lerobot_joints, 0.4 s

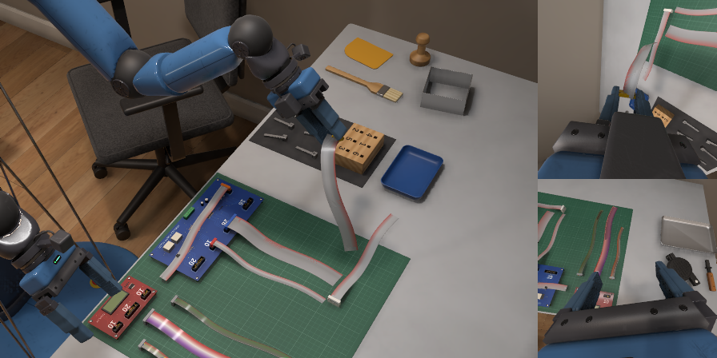R joints 1 -2 130 0 -83 163, 533 -222 967, 71 -1 -71, 19 -96 20, 94. L joints 1 35 93 0 -86 -93, 743 224 1055, 68 1 -73, -73 5 -68, 29. Torso joints 660. Camera 1088 -629 1946, -33 59 -74, 89 45 -4
{"right_j1.pos": 1.0, "right_j2.pos": -2.4, "right_j3.pos": 130.1, "right_j4.pos": 0.3, "right_j5.pos": -82.9, "right_j6.pos": 163.0, "right_grip.pos": 100, "left_j1.pos": 0.7, "left_j2.pos": 35.5, "left_j3.pos": 93.2, "left_j4.pos": 0.0, "left_j5.pos": -85.9, "left_j6.pos": -93.1, "left_grip.pos": 31, "t1.pos": 659.9}

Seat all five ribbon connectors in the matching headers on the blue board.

{"right_j1.pos": 1.0, "right_j2.pos": -2.4, "right_j3.pos": 130.1, "right_j4.pos": 0.4, "right_j5.pos": -82.9, "right_j6.pos": 163.0, "right_grip.pos": 100, "left_j1.pos": -8.0, "left_j2.pos": 39.1, "left_j3.pos": 86.7, "left_j4.pos": 0.4, "left_j5.pos": -81.2, "left_j6.pos": -41.5, "left_grip.pos": 0, "t1.pos": 659.9}
